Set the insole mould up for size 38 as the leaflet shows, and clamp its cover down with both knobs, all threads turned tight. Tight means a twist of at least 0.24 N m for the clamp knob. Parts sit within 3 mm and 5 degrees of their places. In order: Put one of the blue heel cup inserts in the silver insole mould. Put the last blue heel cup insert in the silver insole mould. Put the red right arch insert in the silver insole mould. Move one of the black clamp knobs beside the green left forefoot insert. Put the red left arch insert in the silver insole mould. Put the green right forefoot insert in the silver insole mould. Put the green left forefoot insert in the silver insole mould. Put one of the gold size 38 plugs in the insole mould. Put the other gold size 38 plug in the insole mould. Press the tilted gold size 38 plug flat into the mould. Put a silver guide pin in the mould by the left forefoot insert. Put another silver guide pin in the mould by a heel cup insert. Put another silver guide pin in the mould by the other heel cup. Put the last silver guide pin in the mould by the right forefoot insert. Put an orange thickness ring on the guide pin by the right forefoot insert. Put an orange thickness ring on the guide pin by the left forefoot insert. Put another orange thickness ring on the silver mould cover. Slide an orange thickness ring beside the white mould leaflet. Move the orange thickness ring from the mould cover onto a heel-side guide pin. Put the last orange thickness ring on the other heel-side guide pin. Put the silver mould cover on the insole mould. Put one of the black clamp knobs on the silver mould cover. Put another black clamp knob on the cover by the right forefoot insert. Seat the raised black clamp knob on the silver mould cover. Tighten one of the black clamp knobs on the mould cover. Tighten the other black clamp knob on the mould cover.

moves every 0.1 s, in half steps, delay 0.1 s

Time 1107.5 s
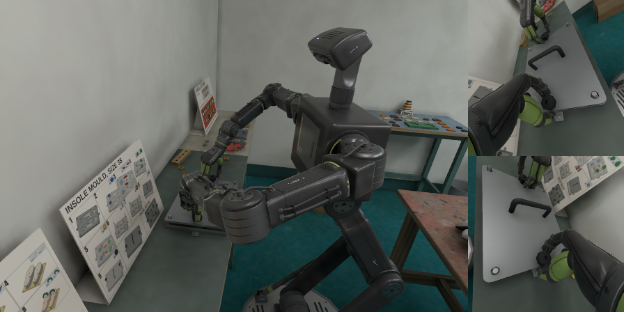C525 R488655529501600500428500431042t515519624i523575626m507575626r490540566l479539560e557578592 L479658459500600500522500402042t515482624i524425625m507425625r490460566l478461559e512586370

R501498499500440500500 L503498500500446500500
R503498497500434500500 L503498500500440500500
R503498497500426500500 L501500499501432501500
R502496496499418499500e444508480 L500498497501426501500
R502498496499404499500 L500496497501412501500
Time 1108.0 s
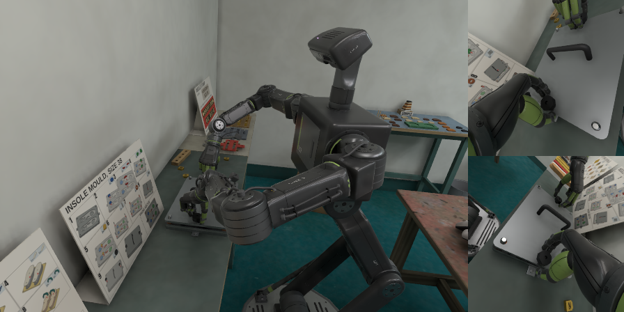C525 R488655529500600500482501402042t515519624i523575626m507575626r490540566l479539560e550580589 L479658459500600500570500428042t515482624i524425625m507425625r490460566l478461559e513586369

R500498497500390500500 L500496500501400501500
R501500499500382500500 L501498501500392500500
R501498499500384497500e415510445 L503498500500392500500e484544587
R503498497501400499500 L504498499500392500500
R501496499501422499500 L503498497499396501500e492536596
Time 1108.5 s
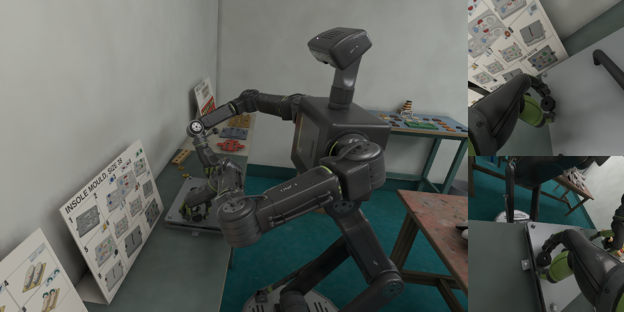C525 R488655528500600499573499432042t515519624i523575626m507575626r490540566l479539560e529584579 L479657460500600501599500513042t515482624i524425625m507425625r490460566l478461559e511600383

R503498500501456499500 L506500497497410500500e496524585
L504498499499428499500e494504568
R504498499501498501500 L504498499499460499500
R503498497
L503498497499498499500
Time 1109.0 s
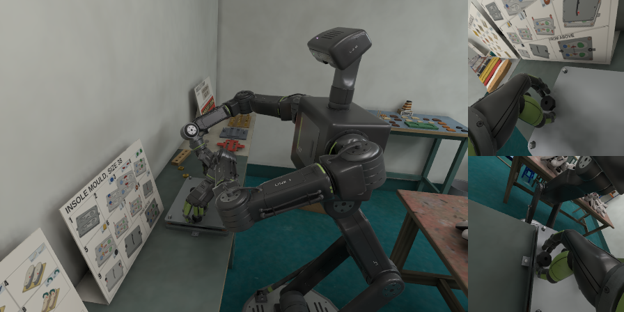C525 R488655529500600500589500454042t515519624i523575626m507575626r490540566l479539560e523584573 L479657460499600500573500568042t515482624i524425625m507425625r490460566l478461559e510605401

hold
hold
R501496499t500505500i500494500m500494500 L503500497t500495500i500505500m500504500e496490501
Le493484498
R502496496t500505500i500494500m500494500 Li500506500m500504500
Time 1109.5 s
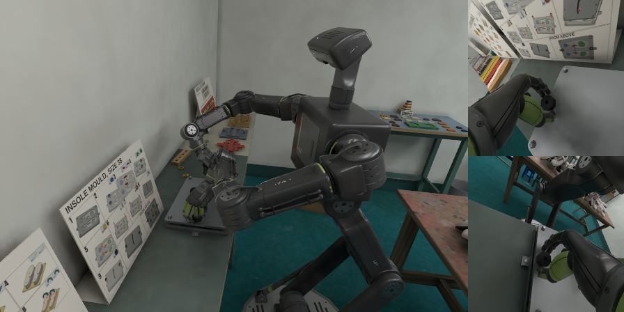C525 R488655528500600500589500454036t515521625i523572626m507572626r490540566l479539560e522584573 L479657459500600500573500568037t515479624i524428626m507427625r490460566l478461559e509604401

Rt500504500i500494500m500494500 L503496497t500496500i500506500m500504500
Rt500499500i500494500m500494500 Lt500501500i500506500m500504501
R503496497500504500500t500502499i500498499m500498499 L501498499500504500500i499501500m500504501
R501498499500522500500t500507498i500497498m499498498r500500499l500500499 L501498499500520500500m500505500e494480487
R501498501501546501500t500512498i499496499m499496498r500500497l500500497 L501498499501542501500m500506499
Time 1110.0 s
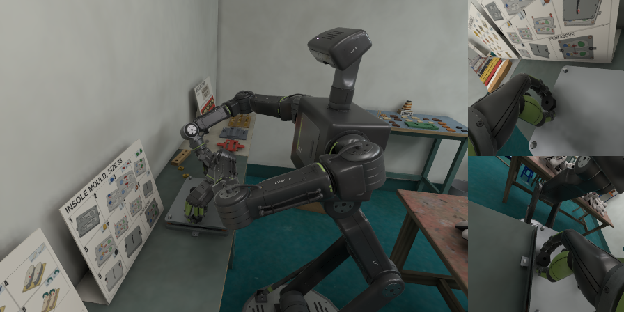C525 R488655528500600500587500451030t516522624i524567626m507567626r490540566l479539560e523584574 L479657459500600500575500566031t515478624i524432626m507433626r490460566l478461559e509603401

R503498500501580501500t500513497i499494499m500494498l501500497e549490539 L501498499500572500500t500496500i500505499m500502499
R503498500501606501500t501508498i499496499m500496498r500500497 L503498500500596500500t501491499i500507499m500503499r500500497l501500498
R503498500501616501500t501509499i499496499m500495499r500500497l501501498 L501498501500606500500t501489498m500503498
R503498500500618503500t502510498i499495499m500495498r500500497l500500498 L503498500500606500500t501493499r500500497l501500497
R503496500500606503500t502511498m500494498r500500497l500500498 L503498500501594499500r500500497
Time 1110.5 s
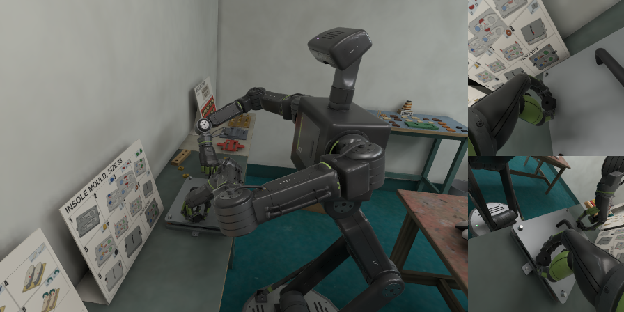C525 R488655528501600501522501402028t514524624i524567625m506567625r490540562l479540556e537582584 L479658459500600499600500496027t515476624i524434626m506435625r490460563l479461558e509594385

R503496500499594501500t503512498i499494499r500500497l500500498 L503498500501584499500r500500497l501500498e514466444
R503498500500582503500l500501498 L503498500501576499500t501491498i499507498m500504499r500500497l500500498
R503496500501572501500r500501498l500501498 L503498500501566499500t501490498m500505499r500500497l500500498
R503496500501562501500l500501498 L504498499501556499500l500500498e501464486
R503496500501558501500 L504498499500552500500t501491498r500499498l500499498
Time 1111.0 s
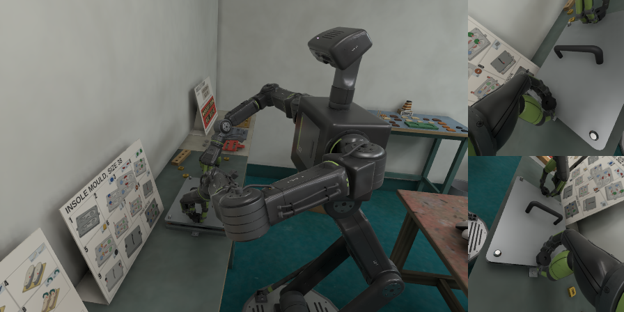C525 R488655528501600500441501419027t516525625i524567626m507567625r490541558l479541552e555578591 L479657459500600500569500428027t515476624i524434626m506435625r490460559l479461554e512583371

R504496499501556501500t501510497i499493498r499501499l500501499 L504500499500552500500r500499498l500499498e491450508
R504496499499556501500t501509498i499494498 L506500497501550499500i499508498m500505498
R504496499500554500500t501510498i499493498m499493498r500501499 L506498497500548500500r499499499l500499499
R501496499500552500500r500501499 L504498499499546499500t501491498
R501496499501554501500e492504500 L503498497499546499500e500532500
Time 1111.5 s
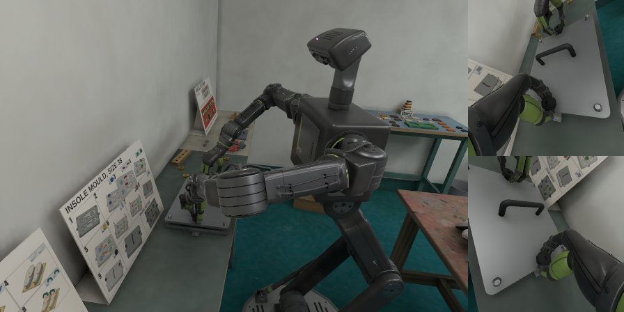C525 R488655528501600499410500457027t515525624i524567626m506567626r490542556l478542551e557579592 L479657459500600500531500405027t515476624i524434626m506435625r490459557l478459552e510574373

R503496497501560501500r500501499 L504498499500554500500r500498499l500499499e509578492
R501496499503572500500t501509498 L504498496500566500500t501494499i499505499m500503499e511594501
R501494499500580500500t501510497 L504498496500574500500e504586526
R501496499500594500500e425526471 L504498496500584500500t501493498i498507498
R501496499500608500500 L504498496500598500500t501492498m500505498
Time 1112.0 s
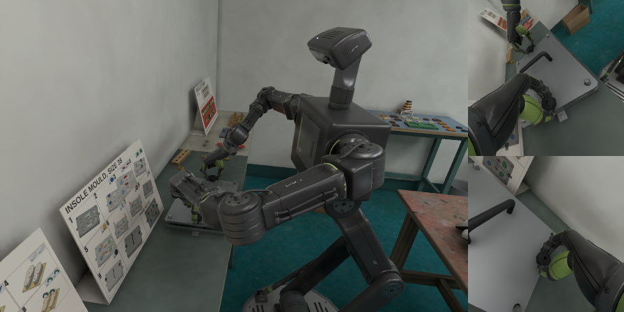C525 R488655529500600499401501515027t516525624i524567626m506567626r490543556l478542551e550582589 L479658459500600500479500402027t515476624i524433626m506434625r490457556l478458551e511590374

R501496499503618500500t501509498i499494498m500494498 L502498496499606499500t501493499i499507498m500504499
R501496499503620500500t501511498 L502496496499610501500t501492498m500504498
R503496497501610499500e425540438 L502496496499608501500t501494499m500503499
R504496499501592499500i499495499 L502498496499608501500m500504499
R504496499501562499500 L502496496499598501500e496480609
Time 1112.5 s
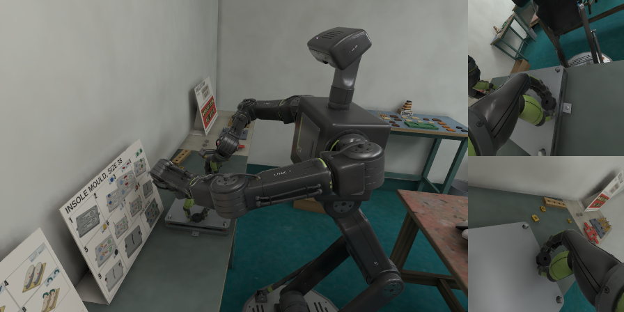C525 R488655529499600499461500592027t515525624i524566625m506567626r490543556l478542551e527594575 L479658459500600501407500462027t515476624i524433626m506434625r490457556l478458551e506594399

R503496497501528499500t502510498i499495499 L502496496499584501500t500493499i499508498m500505498
R503496497t501508498i499496499m500496498 L500496494499556501500t500491498
L500496494499524501500
Li499508498
Rt501509498i499495499m500495498
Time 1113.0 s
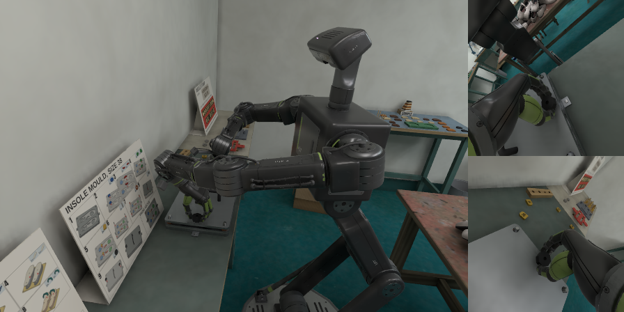C525 R488655529500600500480500598027t516524624i524567625m506567625r490543556l478542551e523596571 L479658459501600501401501514027t515476624i524434626m506434625r490457556l478458551e506591417

Rt500508499 Lt501491498
hold
Rt500505499i499497499m500497499 Lt501494499i499506499m500504499
R503498497500496500500t500502500i500499500m500499500 L500496497499496501500t500498500i500502500m500501500
R503498497500488500500t500499500i500501500m500501500 L500496497500488503500t500501500i500499500m500499500
R503498497500472500500t500497500i500503500m500503500 L502498496500470503500t500503500i500497500m500497500
R503498497500454500500t500495500i500506500m500506500r500500501 L502498496499452501500t500506500i500494500m500494500
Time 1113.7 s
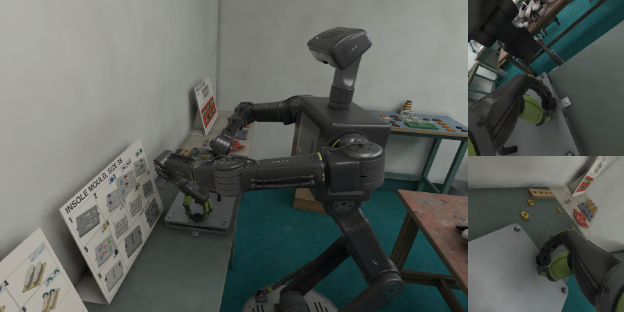C525 R488655529500600500476500597029t516524625i524568626m506568626r490543556l478542551e524596571 L479658459501600500401501511029t514476624i524432626m506433626r490457556l478458551e506591417

R501498499500426500500t499494500i500508500m500507500r500499502l500500503 L500498497500424500500t501507500i500492499m500492499r500500503l500501501e498508432
R501496501500404500500t499497500i500505500r500498506l500499503 L501498499501402501500t501503500i500495499m500494499r500501504l501502505
R503496500500394500500i500501500m500502500r500499504l501498506 L503498497501392501500m500498500r500502507l500502504e510512383
R503496497499392501500l500499503 L504498499503392500500t500499500r500501504l501501506
R503496497499392501500r500498503l500500503 L504498499503390500500r500500503e524502389
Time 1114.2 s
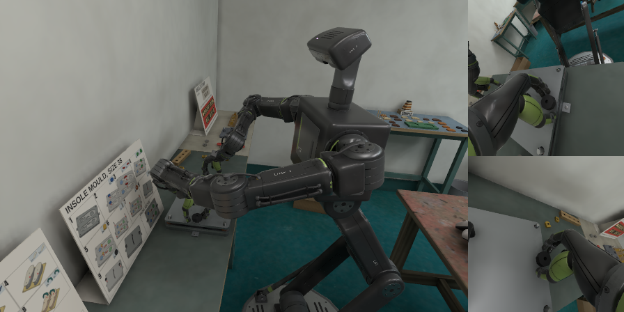C525 R488656529501600500419501558042t515518625i524576626m506575626r490541561l478540555e536589582 L479658459499600499419499442043t515482624i524425625m506425625r490458561l478460554e506593396

R503498500499396501500r500498504l500500502 L503498497503392500500r500500502l501500504
R501498501499408501500 L501496499503404500500l500500502e522478423
R503498500497420500500 L501496501501418501500r500501501e508446452
R500498500497430500500r500501501l500499501 L503500500501428501500r500501501e494414478
R499498501499444501500 L504500499501442501500
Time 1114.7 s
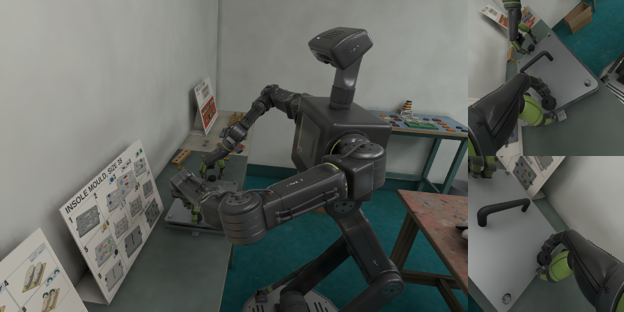C525 R489656528501600501404501473042t515518625i524575626m506575626r490539565l478540558e555580591 L479657459500600499496499400042t515482624i524425625m506425625r490459564l479461559e511588373

R500496500499454501500r500501501 L503498497503452500500r500501501e490430509
R501496499500458500500l501500501 L503498497501458499500
R500496500500460500500 L503496497500458500500r500500501
R501498499500460500500 L504498499500458500500
R501498499500452500500 L503498500500450500500
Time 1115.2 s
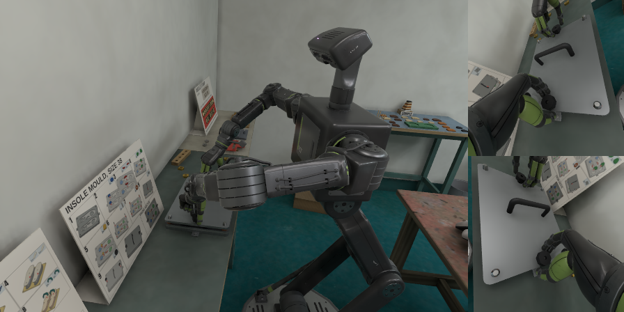C525 R488655529501600500425501434042t515518625i524575626m506575626r490540566l479539560e557578592 L479658459500600500540500408042t515482624i524425625m506425625r490460566l478461560e509571374

R500498497500444500500 L501498499500442500500
R500498497500438500500 L499498499501436501500
R503500497500430500500 L499498499501428501500e499550511
R503500497500416500500 L501498499501414501500
R503498497499402499500e429512472 L503496500501400501500e486546556
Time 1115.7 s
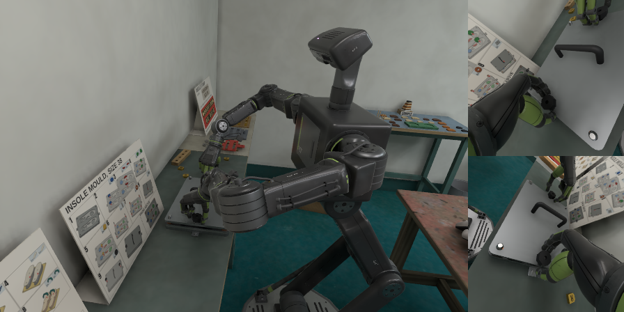C525 R488656528500600501475501403042t515518625i524575626m506575626r490540566l479539560e548581589 L479658459500600500586500449042t515482624i524425625m506425625r490460566l479461560e510585375

R503496497499394499500 L503498500500392500500
R500496497500392500500 L503498500500392500500e483540591
R500498497501392499500 L504500499500390500500
R501498499501398499500e426510448 L504498499497396500500
R503498497501412499500 L506500497499410499500e497524581
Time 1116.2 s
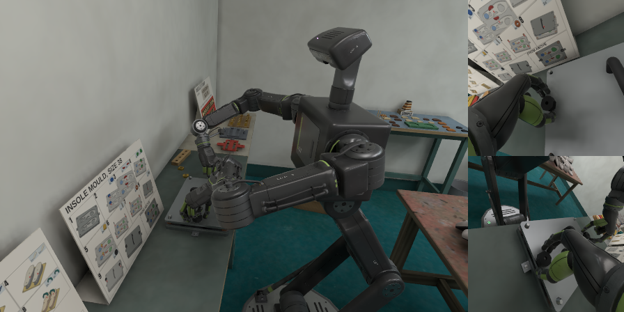C525 R488655528500600500558500419042t515518625i524575626m506575626r490540566l479539560e531584580 L479657459500600501594500534042t515482624i524425625m506425625r490460566l479461560e507595391

R501498499501434499500 L506498500499434499500e496500558
R503498500501468499500 L504498499499468499500
R503496500501490501500
hold
L503498500500500500500
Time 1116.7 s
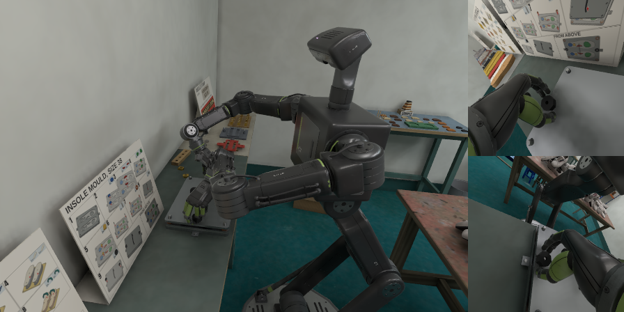C525 R488655528500600500589500455042t515518625i524575626m506575626r490540566l479539560e522584573 L479658459500600500567500574042t515482624i524425625m506425625r490460566l479461560e507597403

hold
hold
Rt500506500i500494500m500494500 Lt500495500i499505500m500505500
R503496497
Rt500506500i500493500m500494500 Li500505500m500505500
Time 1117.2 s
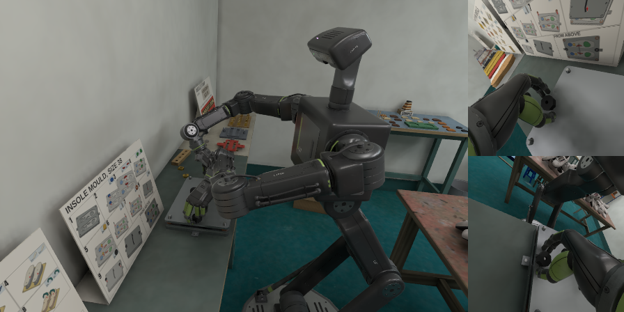C525 R488655528500600500589500455039t515520625i524573626m506574626r490540566l479539560e522584573 L479658459500600500567500574040t515481624i524426625m506426625r490460566l479461560e507597403

Rt500501500i500494500m500494500 Lt500496500i500504500m500505500
R501496499i500493500m500494500 Lt500496500i500504500m500505500
Rt500500499i500498499m500497499 Lt500499500i500504500m500501500
Rt501511498i499495498m500496498r500500499l500500499 Lt500497500i500501500m500503499
Rt501520495i499491497m500493496r500500497l500500497 Lt501488497i499505498m500507497r500500498l500500498
Rt502526492i498487496m500489495 Lt501479494i499509497m499511496r500500497
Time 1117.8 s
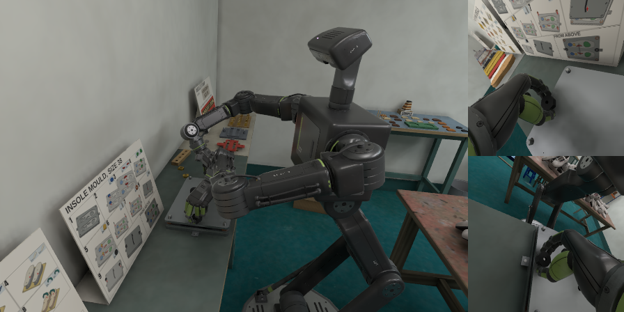C525 R488655528500600500589500455029t515523624i524566626m506567626r490540566l479539560e522584573 L479657459500600500567500574030t515477625i524432626m507432626r490460566l479461560e507597403

R501496499500504500500t502524493r500500497l501500497 L503498500500504500500t502477493i499510497m499512496r500500497l501500497
R503496497500520500500r500500497 L501498499500520500500i499510497r500500497
R503496497500542500500l501501498 L503498497500544500500r500500497l501499498e494478470
R503496497500570500500r500500497l500500498e541492533 L500498497501576501500r500500497l500500498
R501496499501592501500 L500498497500600500500t500485496i499507499m500509497r500500497l500500498
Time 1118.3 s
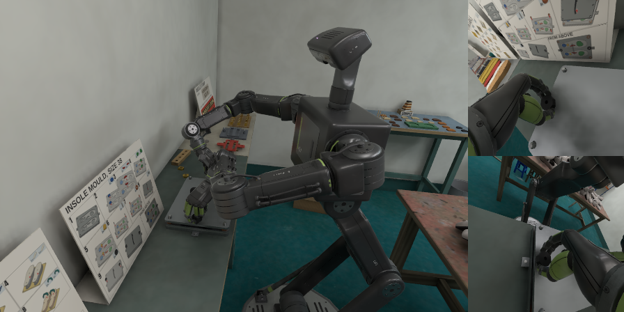C525 R488655528500600500581500442026t515525624i524566625m507567625r491540561l479539555e525584575 L479658459500600500578500563026t516474624i524433625m506433625r490460562l479460556e506595400

R501496499501604501500r499500497l500500498 L500498497500610500500t500483496l500500498e507458413
R501496499500606503500 L501498499500614500500t500481494i499508498m500510496r500499497l500499498
R501496499500606503500 L501498499500616500500t501478494i499509498m500511496l500499498e517452420
R503496500500604503500t504523493r500501499l500501499 L501498499500612500500t501477493i498510497l500499498
R501496501499590501500 L501498499503598500500r500499499e510448464
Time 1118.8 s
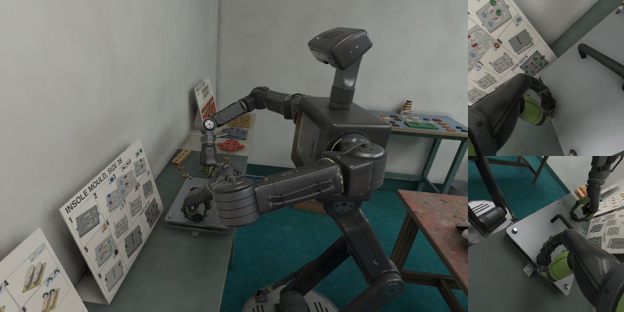C525 R488655528500600501503501400026t514525624i524565625m507567625r490540558l479540553e543581587 L479658459500600499595499468026t515475624i524434625m506433625r490459558l479459553e508584379

R501496501500574500500 L501500499501582499500l500499499
R501496501501566501500m499488495r500501499l500501499 L501500499501572499500
R503496500501554501500 L501500499501558499500r499499499
R503494500501538501500 L501498499500542500500
R503494500501530501500r500501499 L501498499500532500500e494466527
